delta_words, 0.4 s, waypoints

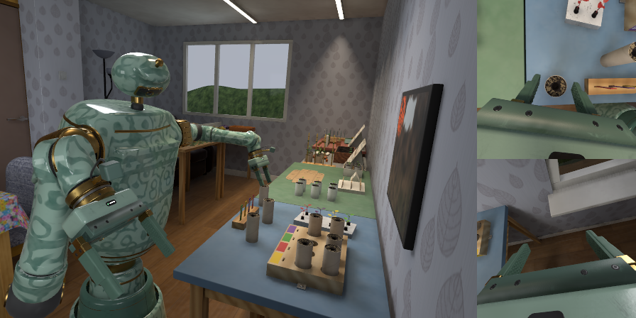R -132 260 411, 66 70 -26, -37 1 -93, 110. L 148 383 1359, 36 90 -25, -56 0 -83, 62. Base. Camera 502, 1 20 98, 100 -5 0

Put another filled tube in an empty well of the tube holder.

R right 0 L down 40 near 3 tipaway 0 B500500500
